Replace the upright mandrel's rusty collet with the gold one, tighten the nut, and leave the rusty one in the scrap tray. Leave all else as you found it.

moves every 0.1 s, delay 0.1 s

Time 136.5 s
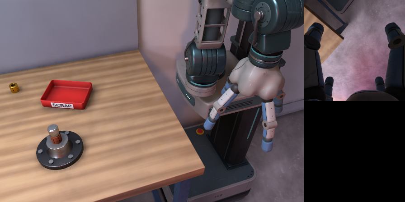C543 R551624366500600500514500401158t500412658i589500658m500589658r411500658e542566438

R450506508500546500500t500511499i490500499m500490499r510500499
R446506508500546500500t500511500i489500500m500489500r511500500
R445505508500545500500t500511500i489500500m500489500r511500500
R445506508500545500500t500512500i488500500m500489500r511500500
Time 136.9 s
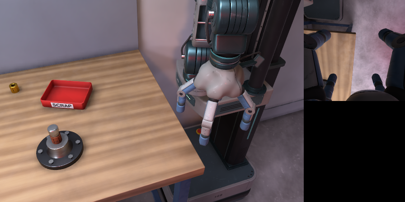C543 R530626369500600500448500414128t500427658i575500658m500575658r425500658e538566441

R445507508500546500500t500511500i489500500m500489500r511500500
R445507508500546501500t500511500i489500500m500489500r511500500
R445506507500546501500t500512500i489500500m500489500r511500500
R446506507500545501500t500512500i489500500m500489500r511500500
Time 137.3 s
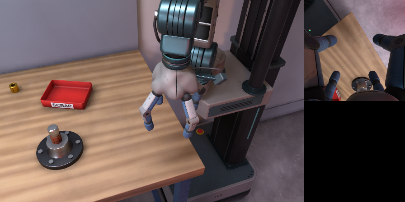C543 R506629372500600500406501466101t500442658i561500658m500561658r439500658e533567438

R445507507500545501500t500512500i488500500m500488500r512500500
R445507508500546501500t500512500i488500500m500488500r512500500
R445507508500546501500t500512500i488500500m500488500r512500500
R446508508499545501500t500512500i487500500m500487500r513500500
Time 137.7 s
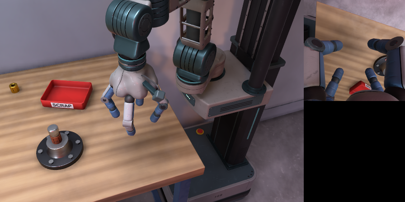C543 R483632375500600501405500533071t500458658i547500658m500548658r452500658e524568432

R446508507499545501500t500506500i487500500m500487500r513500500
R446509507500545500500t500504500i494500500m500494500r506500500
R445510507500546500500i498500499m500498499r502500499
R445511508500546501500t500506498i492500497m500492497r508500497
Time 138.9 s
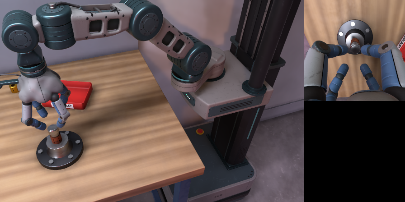C543 R430642382501600500558499582046t500467657i532500658m500533658r467500658e489587420

R502499498500499501500
hold
hold
hold
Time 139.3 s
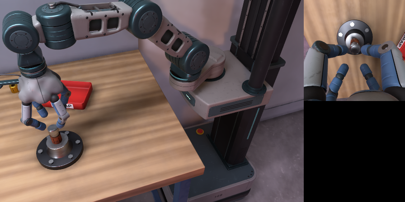C543 R430642382500600500557500582046t500467657i532500658m500533658r467500658e490586420

hold
hold
hold
hold
R497507499e501507493
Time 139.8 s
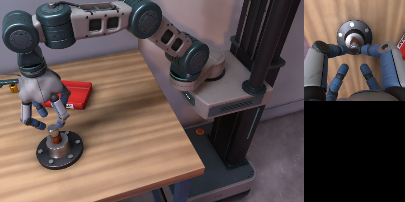C543 R430642382500600500557500582046t500467657i532500658m500533658r467500658e490586420

R495515499e501515486
R495521499
R497522500
R498519501
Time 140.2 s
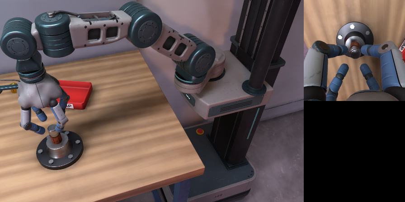C543 R428649382501600500557500582046t500467657i532500658m500533658r467500658e490594414

R500515500
R500509500
hold
hold
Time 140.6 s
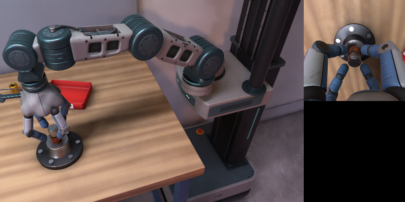C543 R428654382500600500557500582046t500467657i532500658m500533658r467500658e491598412

Rt500505500i494500500m500494500r506500500
hold
Rt500505500i494500500m500494500r506500500
Rt500505500i494500500m500494500r506500500
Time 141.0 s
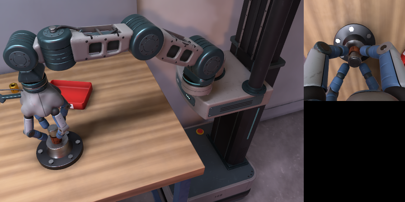C543 R428654382500600500557500582037t500472657i528500658m500528658r472500658e491597412

Rt500505500i494500500m500494500r506500500
Rt500505500i494500500m500494500r506500500
Rt500505500i494500500m500499500r501500500
Rt500505500i499500499m500500499
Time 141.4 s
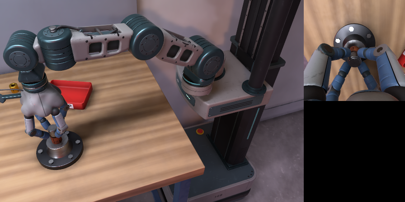C543 R428654382500600500557500582027t500478657i522500658m500523659r477500658e491597412

Rt500507497i488500494m500486494r514500494
Rt500521487i465500477m500463477r537500477
Rt500533476i450500458m500448457r551500457
Rt500536472i447500450m500446449r554500449
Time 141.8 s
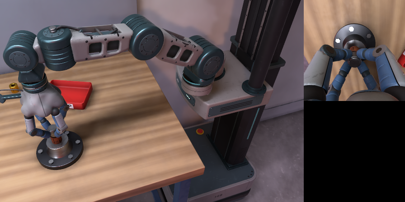C543 R428654382500600500557500582021t500481656i519500657m500521657r479500658e491597412

Ri448500450
hold
R500499501
Rt500534474
hold
R500499501500496500500
R500499500500475500500
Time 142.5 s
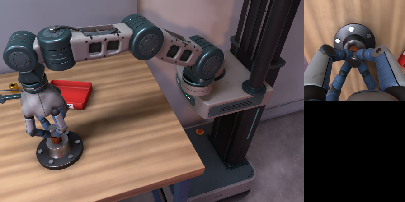C543 R428654382500600500557499582021t500481656i519500657m500521657r479500657e491597412

R500499500499453500500
R500499500499442500500
R501499499500439500500e499487512
R501499499500438500500
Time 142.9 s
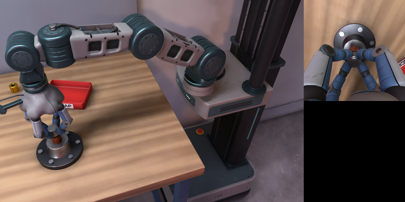C543 R428654382500600500493500600021t500481656i519500657m500521657r479500657e491594415

R501499499499439500500e499492507
R501499499499439500500
R501499500500439500500e499492504
R501499500500439500500
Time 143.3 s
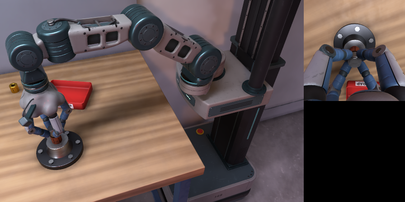C543 R428654382500600500418500557021t500481656i519500657m500521657r479500657e491591417

R501499500500439500500
R501499500500439499500e498496504
R501499500500439499500
R501499500500439499500
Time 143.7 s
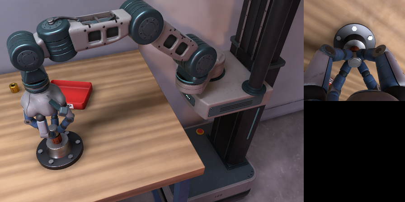C543 R428654382500600500404500471021t500481656i519500657m500521657r479500657e491589419

R501499500500439499500e498497503
R501499500500439499500
R501499500500439500500
R500499500500439500500
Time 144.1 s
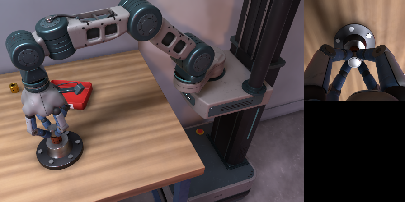C543 R428654382500600500463500407021t500481656i519500657m500521657r479500657e490587421

R500499500501439500500
R500499500501439500500
R500499500500439500500e497500502
R500499500500439500500
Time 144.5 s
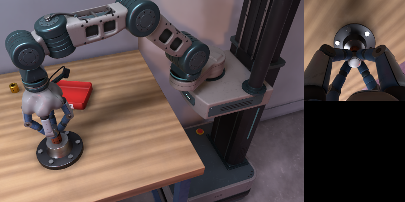C543 R428654382500600500549500413021t500481656i519500657m500521657r479500657e488586423

R500499500501439500500
R500499499501439500500
R500499499500439500500
R500499499500439501500
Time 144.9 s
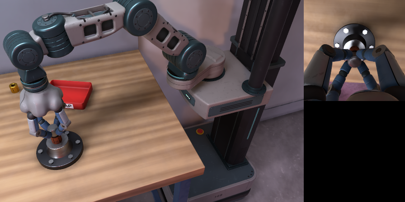C543 R428654382501600500599499484021t500481656i519500657m500521657r480500657e486586424

R500499499500443501500
R500499500500464500500t500534475i448501450r553501449
R500499500500487500500
hold
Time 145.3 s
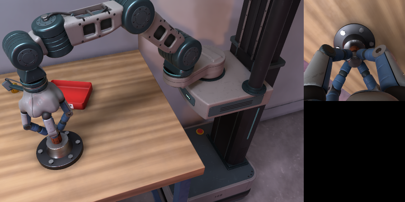C543 R428653382501600501588499548021t500481656i519500657m500521657r479500657e485586425

Ri448501450r553501449
Rt500527482i457501465m500455465r544501464
R501499500499501501500t500510495i483501491m500482491r518501491
R501499500499504501500t500499500i501500500m500501500r499500500
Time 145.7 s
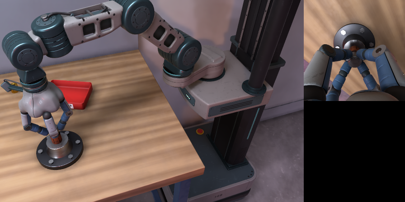C543 R428653382500600500588500547022t500481656i520500657m500521658r479500658e485585426

R501499500500513500500t500497500i503500500m500503500r497500500
R501499500500524500500t500496500i504500500m500504500r496500500
R501500500500540500500
R501500500500553500500i501500499
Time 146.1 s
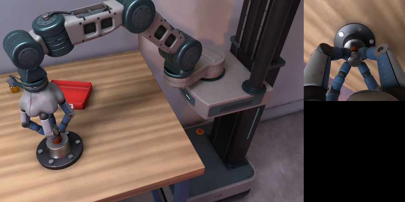C543 R428653382500600500599500514030t500476656i524500658m500526658r475500658e486585425

R501500500500559500500i502500500r498500500e505502492
R500500500500561500500t500499501m500501500
R500500500500561500500t500498501i502500500
R499500500500561500500
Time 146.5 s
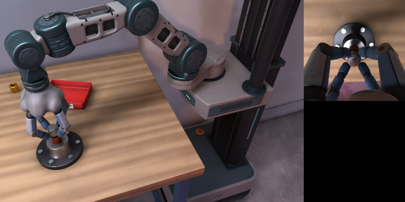C543 R428653382500600500574500432033t500475657i526500657m500527658r473500658e488586423

R500500500500561500500
R501500500500561500500
R500500500500561499500
R499500501500561499500t500499500e502507495
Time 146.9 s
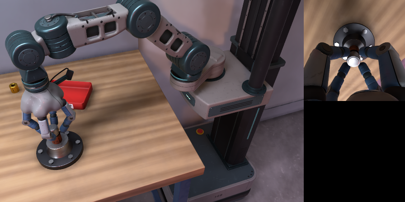C543 R428653382500600500493500400034t500474657i527500657m500527658r473500658e489587421

R500500500500561500500
R501499500500560500500
R500500500500560500500
R499501501500561500500
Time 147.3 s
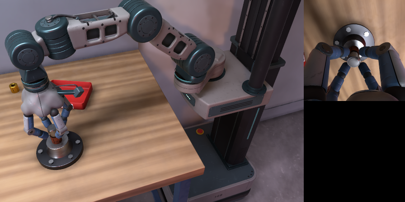C543 R428653382500600500418500443035t500473657i527500657m500527658r473500658e490589419

R500500500500561500500
R500499500500561500500
R500500500500561500500e502507495
R500500500500561500500
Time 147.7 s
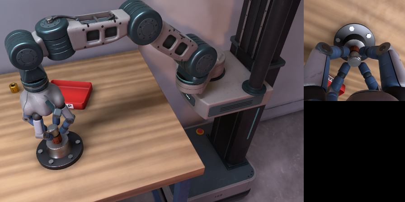C543 R428653382500600500404500529035t500473657i527500657m500527658r473500658e491591418

R500500500500561500500
R500500501500561500500
R500500500500561500500e502504498
R500500499500556501500
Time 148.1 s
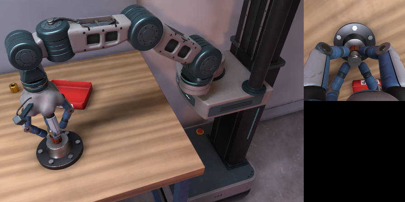C543 R428653382500600500463500593035t500473657i527500657m500527658r473500658e491593416

R500500500500536500500e501500500
hold
R499499501500502500500
R500500500
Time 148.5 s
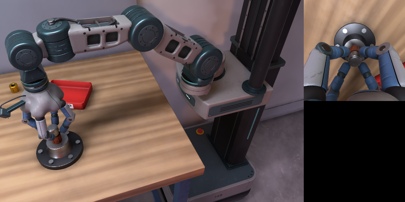C543 R428653382500600500494500600035t500473657i527500657m500527658r473500658e491593416

hold
hold
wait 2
R500500500500499500500t500504500i496500500m500494499r506500499
R500500500500498500500
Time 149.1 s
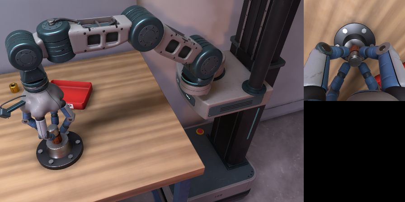C543 R428653382500600500493500600035t500473657i527500657m500527658r473500658e491593416

R500500501500497500500t500504500i496500500m500495500r505500500
R500500500500497500500t500505500i495500500m500501500r504500500
R500500500500496500500i501500500m500501500r499500500
R499500500500493500500t500502499i496500498m500494498r504500498
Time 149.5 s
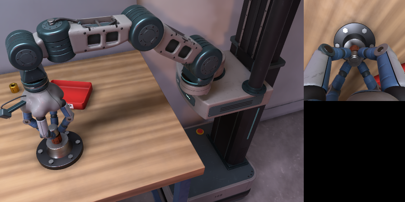C543 R428653382500600500489500599026t500478658i523500658m500524658r478500658e491593416

R500500500500483500500t500506496i488500494m500486494r512500494
R500500501500471500500t500510494i480500490m500480490r520500490e501502499
R500499500499457500500t500511494m500480490r520500490e500510497
R500499500500446500500e496515501
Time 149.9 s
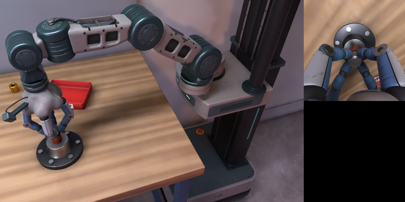C543 R428653382500600500458500591023t500479656i522500657m500522657r480500657e491594416

R500499500500441500500
R500499500500440500500
R499499500499441500500
R500499500499441500500
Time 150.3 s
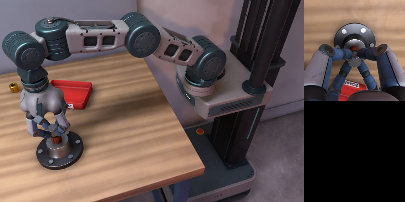C543 R428653382500600501404500528023t500480656i521500657m500521657r479500657e488598418

R500499500499440500500
R500499499500440499500
R500499499500440499500
R500499499499440499500
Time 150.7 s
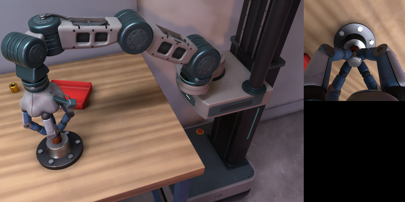C543 R428653382500600501417500445023t500479656i521500657m500521657r480500657e482597421

R500499499499441500500
R500499499500441500500
R501499499500440500500
R500499500500440499500
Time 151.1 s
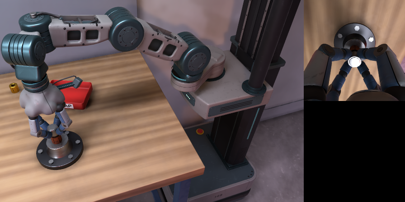C543 R428653382499600501489501401023t500479656i521500657m500521657r480500657e476597424

R501499500500440499500
R501499500500440499500
R501499500500440500500
R501499500499441500500
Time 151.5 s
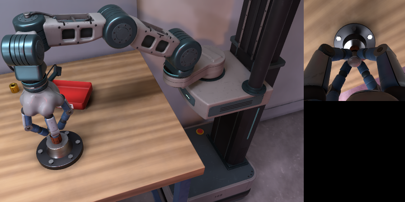C543 R428653382500600500570500428023t500479656i521500657m500521657r480500657e473597427

R501499500500441500500
R501499500500440500500
R501499500500440500500
R500499500500444500500
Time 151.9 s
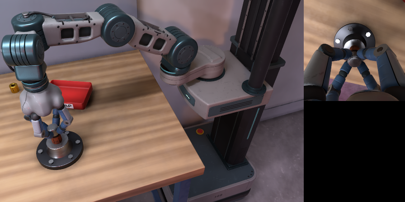C543 R428653382500600500600500507023t500479656i521500657m500521657r480500657e472597428

R500499500500465500500
R500499500500487500500
hold
hold
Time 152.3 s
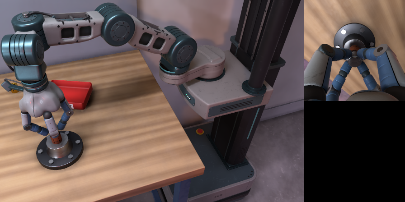C543 R428653382500600500588500548023t500479656i521500657m500521657r480500657e472597428

Rt500510496i482499491m499481491r519499490
Ri482499491m499481491r519499490
Ri482499491m499481491r519499490
R500498501i482499491m499481491r519499490
Ri482499491m499481490r519499490
Ri482498491m499481490r519498490
Ri482498491m499481490r519498490
Ri482498491m499481490r519498490
R500499501500501500500t500505498i491499496m500490496r510499496
R500499501500502500500t500499500i501500500m500499500r501500500
R500499501500508500500t500498500i502500500m500502500r498500500
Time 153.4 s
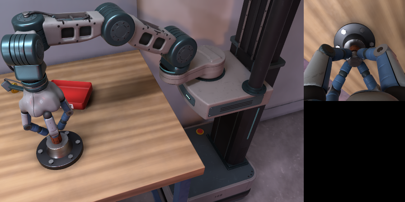C543 R428653382500600500588500547024t500479657i522500657m500522657r479500657e472597428

R500499501500518500500t500497500i503500500m500504500r497500500
R500499500500532500500r498500499
R500500500500547500500
R500500500500557500500
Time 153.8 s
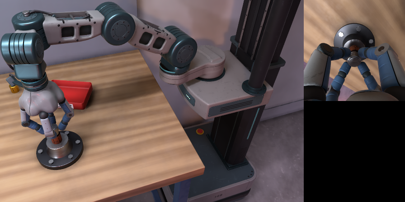C543 R428653382500600500599500514031t500476657i525500657m500525658r476500657e472596429

R500500500500560500500t500499500i501500500r498500500e503501496
R501500500500561500500t500498500
R501501500500561500500m500501500
R500500501500561500500i501500501
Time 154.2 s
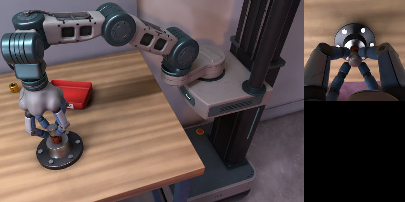C543 R428653382500600500574500432033t500474657i526500657m500526658r474500657e473597427

R500500501500561499500t500499501
R501500499500561499500r499500501
R500500500501561500500e513501490
R500500500501560500500
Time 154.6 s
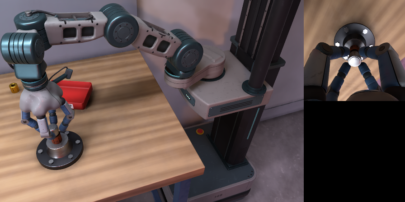C543 R428653382500600500493500400035t500473658i527500658m500527658r473500657e477596424

R501500500500560500500
R500500501500561500500
R500500500500561500500
R500499499500560501500
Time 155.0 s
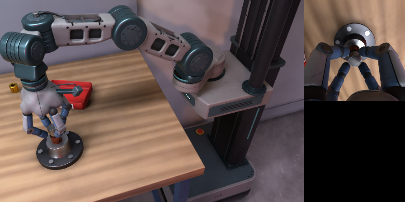C543 R428653382501600500417501444035t500473658i527500658m500527658r473500658e483596421

R500499500501560501500
R500499500501560500500
R500499499500560500500
R499498500500560501500
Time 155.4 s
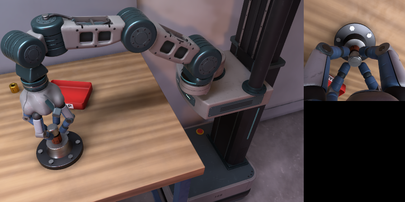C543 R428653382501600500404501529035t500473658i527500658m500527658r473500658e489595419

R499498499501560501500
R499499499501560500500e504497496
R499499498500560500500e500493500
R499499501500548501500
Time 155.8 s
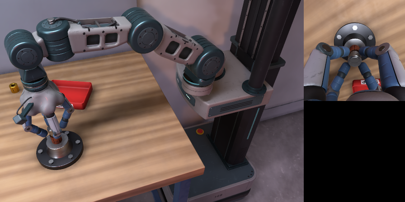C543 R428653382501600500462500593035t500473658i527500658m500527658r473500658e491593417

R501499500500524501500
R501500499
hold
hold
